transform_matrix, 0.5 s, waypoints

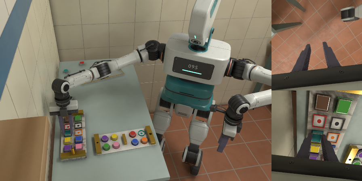R 568 -516 35, 16 9 -98, -50 87 0, 29. L 449 210 113, 0 0 -100, -100 3 0, 38. Base. Camera 1256 33 1014, -73 -22 -64, -32 94 5
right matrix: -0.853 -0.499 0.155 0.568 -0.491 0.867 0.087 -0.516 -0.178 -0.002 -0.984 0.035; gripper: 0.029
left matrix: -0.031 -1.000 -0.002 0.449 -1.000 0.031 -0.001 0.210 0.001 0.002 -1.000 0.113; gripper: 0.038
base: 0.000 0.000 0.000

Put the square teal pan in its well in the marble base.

right matrix: -0.853 -0.499 0.153 0.568 -0.490 0.867 0.095 -0.516 -0.180 0.006 -0.984 0.034; gripper: 0.044
